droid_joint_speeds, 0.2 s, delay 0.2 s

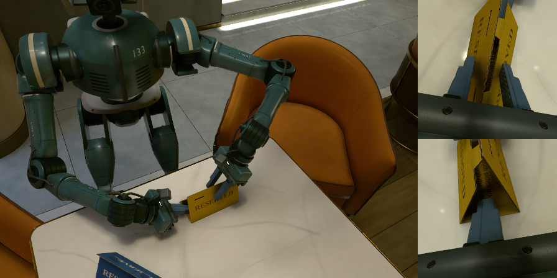R joints 46 8 -45 75 -96 72 -59, 482 102 766, -13 82 -55, 99 16 1, 0. L joints 77 58 -79 102 -77 68 -40, 474 186 819, 8 -49 -87, -99 -17 1, 34. Torso joints 251. Base. Camera 963 -33 1578, -65 25 -72, 32 95 5

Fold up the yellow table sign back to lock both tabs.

[0.00, 0.00, 0.00, 0.00, 0.00, 0.00, 0.00, 1.00, -0.03, 0.02, -0.01, 0.04, -0.02, -0.04, 0.01, 0.69, 0.000, 0.000, 0.000, 0.00]
